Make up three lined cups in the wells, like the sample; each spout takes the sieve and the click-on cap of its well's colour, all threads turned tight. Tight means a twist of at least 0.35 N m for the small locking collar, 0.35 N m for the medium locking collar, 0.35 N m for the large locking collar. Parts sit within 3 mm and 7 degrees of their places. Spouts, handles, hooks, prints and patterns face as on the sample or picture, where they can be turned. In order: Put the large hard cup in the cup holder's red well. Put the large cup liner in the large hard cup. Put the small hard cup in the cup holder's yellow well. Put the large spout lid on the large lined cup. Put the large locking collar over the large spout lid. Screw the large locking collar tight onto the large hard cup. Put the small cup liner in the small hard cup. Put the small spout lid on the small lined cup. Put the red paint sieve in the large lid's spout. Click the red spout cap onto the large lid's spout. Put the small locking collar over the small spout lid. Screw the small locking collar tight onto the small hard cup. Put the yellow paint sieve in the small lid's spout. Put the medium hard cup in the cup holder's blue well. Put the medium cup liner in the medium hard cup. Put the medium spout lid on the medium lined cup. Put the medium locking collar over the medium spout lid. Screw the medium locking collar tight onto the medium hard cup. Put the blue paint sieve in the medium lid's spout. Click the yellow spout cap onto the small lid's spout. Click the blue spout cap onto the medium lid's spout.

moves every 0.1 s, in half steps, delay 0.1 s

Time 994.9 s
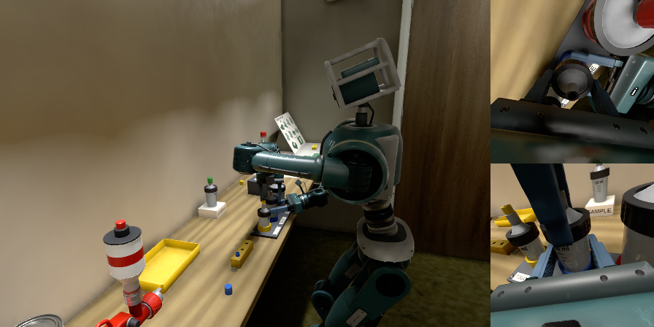C516 R514637545401515496495499600053e602622615 L515627545501600500600499500063e494561474

L500500500500506500500
R500500500 L500500500500500500500
L500500500500494500500
L500500500500494500500
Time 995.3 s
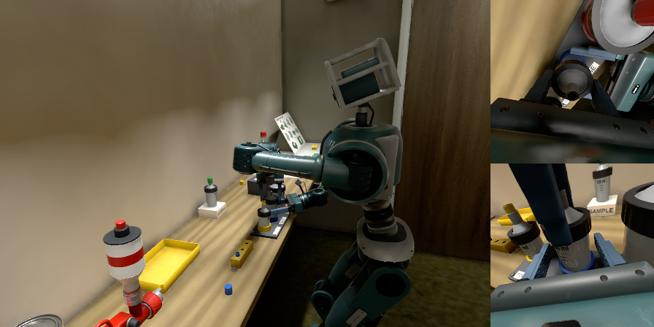C516 R514637545401515493493499600071e602621616 L515627545501600500600499498063e494561474

R509498500 L500500500500488500500
R523496501 L500500500500480500511
R539494502500496504500e524482515 L500498500500484500500
R549490503498492510500
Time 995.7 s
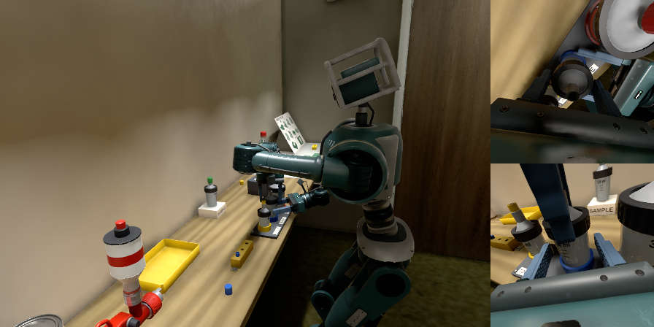C516 R518636545401515492492499600071e604620616 L515627545501600500600499509073e494561474

R549488499496480522500 L500500500
R551490493496470531500 L500500500
R563496491501464536500 L500490500
R577498495504462534500 L499476498500498500500
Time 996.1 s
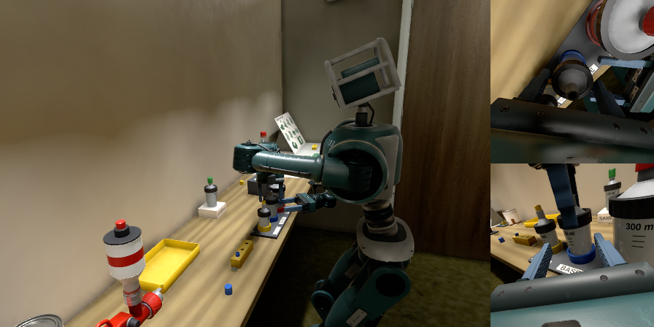C516 R529634545403498475475498597071e612612622 L515627545501600500600499510074e494561474

R582498513506472524500 L495454491500492500500
R575496539504488512465 L489440479500486500500
R547490570499508498500 L478442450500476500500e493462449
R513484597496526488500 L467452425500466500460e490464422
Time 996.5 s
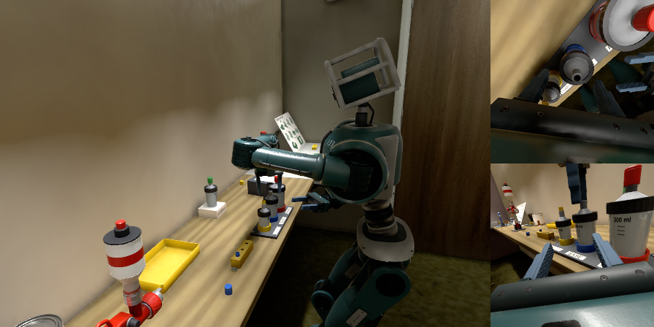C516 R546634550409486460461491592062e619600627 L514616542501600500598499517074e494556471

R486480610495534482500 L457468407500462500460e490474401
R469478612494536480500 L455484402500462500460
R460478612494536480500 L455494402498462501463
R455480608496534480500 L456498401497462499500
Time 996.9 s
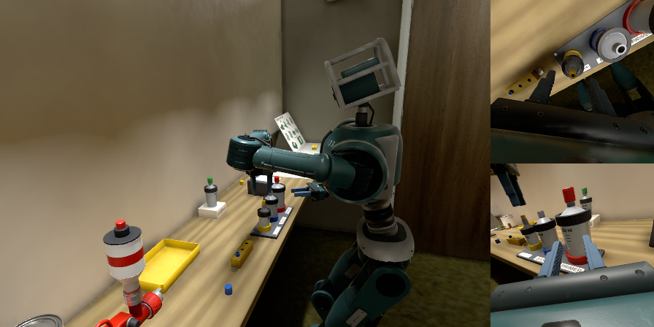C516 R542630574401498484484498599036e625583631 L505610522500600501590499544050e492551451

R452480605497534477500 L456500401499462498500
R448482602498532476500 L455502402500462500500
R445484602499530478500 L455506402498462501500
R444486600501530477500 L456512401498462501500e534510407
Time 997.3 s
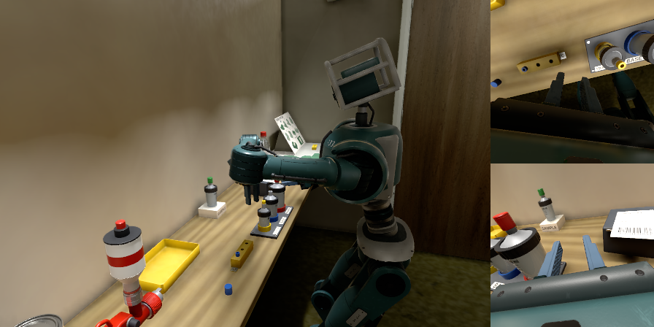C516 R532626597401515508508500600036e627570632 L495611500500600501573499568027e494553428

R444486600502528474500 L456522405499462498500e538512414
R443488598502526474500 L458534409500462500500
R442490595502524474500 L461554419498462501500
R441492593503520471500 L469570433498464501500
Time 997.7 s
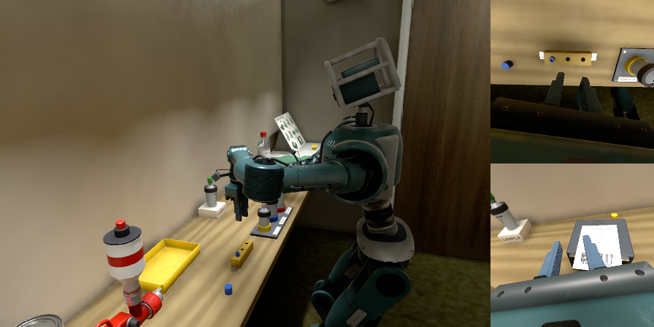C516 R519623619409532528528495596036e628566632 L486617479500600501550499586027e502556409

R440496591503518471500 L479576457500470500500
R440498591504516469500 L490572476500478500500
R439504589503514467500 L497554490500488500500
R439508585502510465500e427546507 L499532498
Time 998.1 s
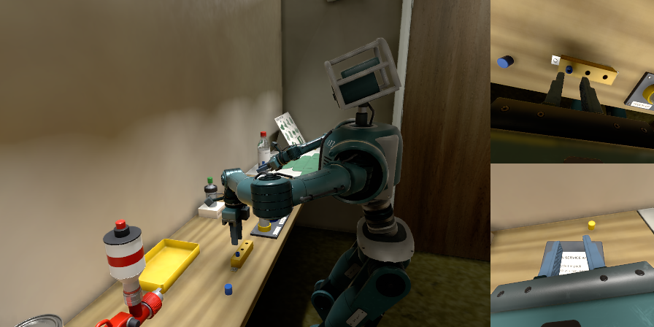C516 R506621639423549540538486591036e621574633 L482633471501600500532500595027e506564402

R438514583501504463500 L500514500
R436518579498498462500 L500504500
R440530570492492459500
R445538563487486459500
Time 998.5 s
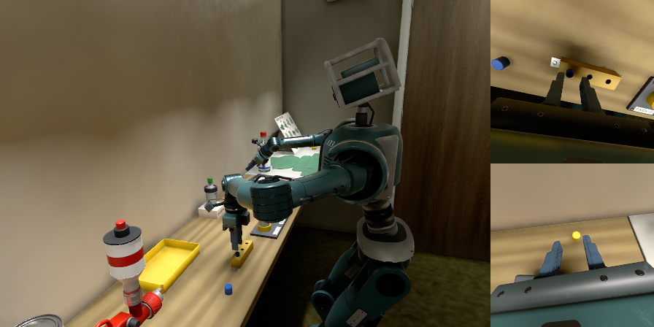C516 R492624657439569540534477591036e603583634 L482635471500600500531500595027e506565402

R456546546480482463500
R469550530475478466500
R481548515472478474500
R491542505472480481500
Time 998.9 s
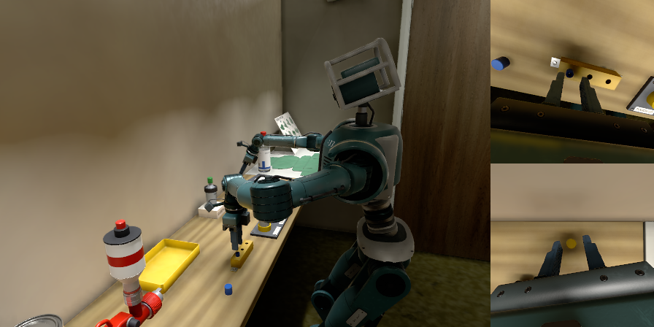C516 R483634666456588519515486598036e580586630 L482635471500600500531500595027e506565401

R500534500479486486500
R501524497488492495500
R502516499496498497500
hold
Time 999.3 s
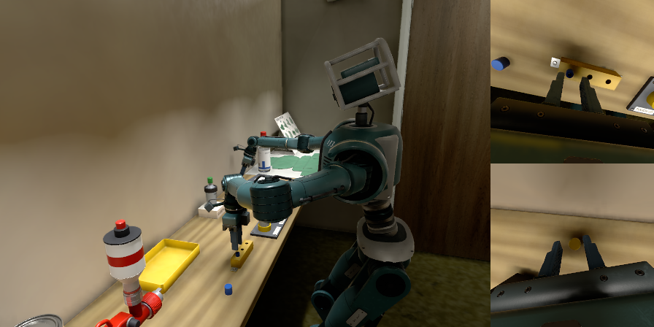C516 R483640666462592503506499600036e568586625 L482635471500600500531500595027e506565401

hold
R501500502
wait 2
R501500502
hold
R501500502
